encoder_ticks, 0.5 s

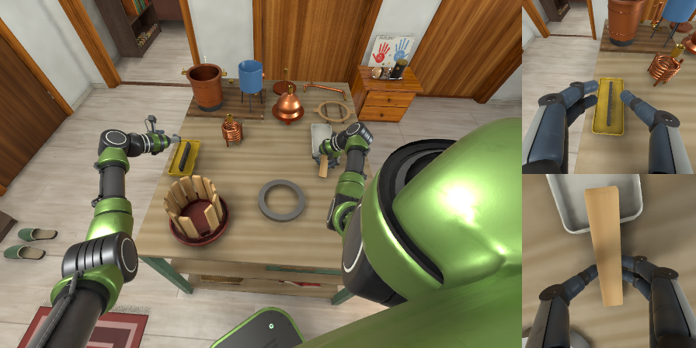R joints 51 29 64 43 -89 81, 514 -631 788, 14 -10 -98, -70 -71 -3, 26, tips 0 -21 144, 12 22 147, -12 22 146. L joints -14 48 46 57 -70 37, 832 -87 970, 70 -43 -57, -57 -82 -8, 31, tips 0 25 146, 12 -23 147, -12 -23 147. Torso joints 596. Base. Head -32 53. Camera 98 -42 1593, 51 -32 -80, -53 -85 0
2632,2380,2773,2535,1035,2964,26,0,-21,144,12,22,147,-12,22,146,1894,2598,2571,2699,1246,2466,31,0,25,146,12,-23,147,-12,-23,147,596,0,0,2048,1685,2650

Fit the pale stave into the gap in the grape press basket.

2632,2322,2935,2577,987,2962,11,0,0,135,12,2,140,-12,4,139,1817,2433,2896,2376,1168,2192,31,0,25,146,12,-24,147,-12,-24,146,596,0,0,2048,1685,2650
